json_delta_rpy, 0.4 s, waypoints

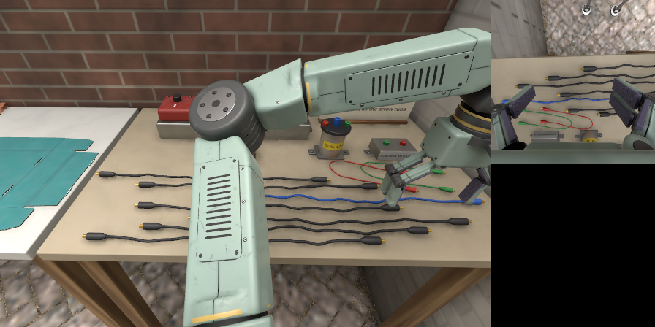R 540 -294 989, 0 0 -100, 0 100 0, 120. Base. Camera 241 5 1308, 76 4 -64, 6 -100 0

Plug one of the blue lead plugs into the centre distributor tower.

{"arm": {"position": {"x": 21.6, "y": 73.1, "z": -2.2}, "rotation": {"roll": 1.5, "pitch": -0.2, "yaw": 18.6}, "grip": 0.57}}
